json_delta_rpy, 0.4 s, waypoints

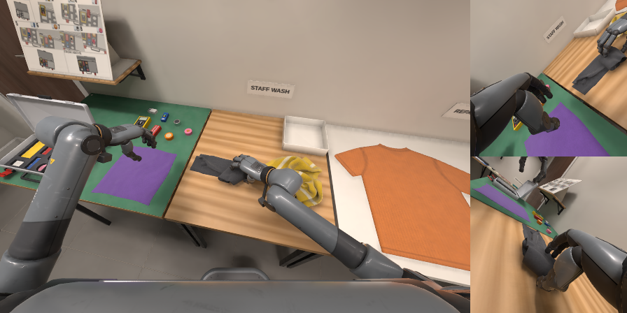R 498 -21 832, 30 31 -90, 63 65 44, 54, tips 17 12 124, 27 83 125, 6 83 125, -16 81 121. L 499 306 975, 9 -4 -99, -87 47 -10, 44, tips 16 -17 123, 26 -77 125, 6 -77 124, -15 -77 121. Base. Head 0 53. Camera 123 0 1436, 61 0 -79, 0 -100 0

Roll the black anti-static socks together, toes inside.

{"right": {"position": {"x": 4.0, "y": 4.0, "z": -8.0}, "rotation": {"roll": -0.6, "pitch": 0.3, "yaw": 0.1}, "grip": 0.00, "thumb": {"thumb_x": 3.1, "thumb_y": 36.8, "thumb_z": -8.5}, "index": {"index_x": -2.2, "index_y": -24.3, "index_z": -3.9}, "middle": {"middle_x": 0.0, "middle_y": -16.9, "middle_z": -2.9}, "ring": {"ring_x": 1.2, "ring_y": -10.6, "ring_z": 0.0}}, "left": {"position": {"x": 0.7, "y": -0.3, "z": -0.5}, "rotation": {"roll": 0.0, "pitch": 0.1, "yaw": 0.0}, "grip": 0.45, "thumb": {"thumb_x": 0.1, "thumb_y": 0.3, "thumb_z": 0.0}, "index": {"index_x": 0.4, "index_y": 0.0, "index_z": 0.0}, "middle": {"middle_x": 0.0, "middle_y": -0.1, "middle_z": 0.0}, "ring": {"ring_x": -0.5, "ring_y": 0.0, "ring_z": 0.0}}}
